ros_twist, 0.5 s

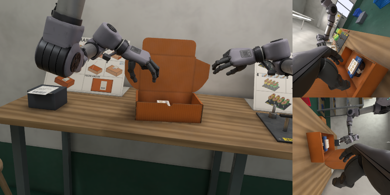R 467 -195 186, 59 50 -63, -49 84 21, 62, tips 15 8 124, 24 85 125, 5 86 125, -11 40 66, -27 38 59. L 370 122 152, 37 -24 -90, 17 97 -19, 63, tips 15 -8 125, 24 -85 126, 5 -86 125, -11 -40 66, -27 -38 59. Base. Camera -597 44 371, 95 7 -29, 9 -99 6

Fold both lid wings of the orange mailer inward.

right_twist: {linear: {x: 0.000, y: 0.000, z: 0.000}, angular: {x: 0.00, y: 0.00, z: 0.00}}
right_gripper: {position: 0.062}
right_thumb: {thumb_x: 0.000, thumb_y: 0.000, thumb_z: 0.000}
right_index: {index_x: 0.000, index_y: 0.000, index_z: 0.000}
right_middle: {middle_x: 0.000, middle_y: 0.000, middle_z: 0.000}
right_ring: {ring_x: 0.000, ring_y: 0.000, ring_z: 0.000}
right_little: {little_x: 0.000, little_y: 0.000, little_z: 0.000}
left_twist: {linear: {x: 0.000, y: 0.000, z: 0.000}, angular: {x: 0.00, y: 0.00, z: 0.00}}
left_gripper: {position: 0.062}
left_thumb: {thumb_x: 0.000, thumb_y: 0.000, thumb_z: 0.000}
left_index: {index_x: 0.000, index_y: 0.000, index_z: 0.000}
left_middle: {middle_x: 0.000, middle_y: 0.000, middle_z: 0.000}
left_ring: {ring_x: 0.000, ring_y: 0.000, ring_z: 0.000}
left_little: {little_x: 0.000, little_y: 0.000, little_z: 0.000}
cmd_vel: {linear: {x: -0.103, y: -0.073}, angular: {z: 0.286}}
